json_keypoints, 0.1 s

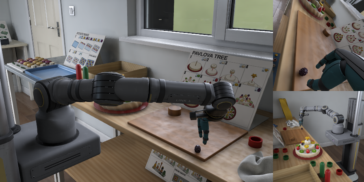R 404 -370 72, 0 0 -100, 64 77 0, 20, tips 12 17 104, 13 62 106, 5 37 62. Base. Camera -300 -832 515, 63 71 -32, 75 -66 -1
{"arm": {"points": [404.3, -369.8, 191.7, 391.2, -385.5, 71.7, 416.8, -354.7, 71.6], "thumb": [12.3, 17.0, 104.4], "index": [12.8, 62.5, 105.6], "middle": [5.4, 36.7, 62.4]}, "base": [0.0, 0.0, 0.000]}

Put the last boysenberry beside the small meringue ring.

{"arm": {"points": [403.6, -363.0, 181.8, 390.6, -378.6, 61.9, 416.1, -348.0, 61.7], "thumb": [12.4, 16.7, 104.4], "index": [12.8, 62.1, 104.8], "middle": [5.3, 36.7, 62.5]}, "base": [0.2, 0.0, 0.000]}
